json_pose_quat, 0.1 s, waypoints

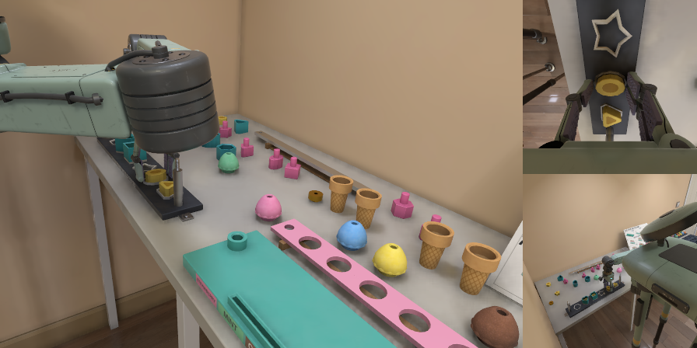R 512 42 40, 0 0 -100, 100 0 0, 55. Base. Camera 264 -677 370, 55 73 -41, 82 -58 6
{"arm": {"position": [0.512, 0.042, 0.040], "rotation": [0.003, -0.706, -0.708, 0.000], "gripper": 0.055}, "base": [0.000, 0.000, 0.000]}

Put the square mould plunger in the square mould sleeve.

{"arm": {"position": [0.512, 0.042, 0.052]}, "base": [-0.001, -0.001, 0.001]}
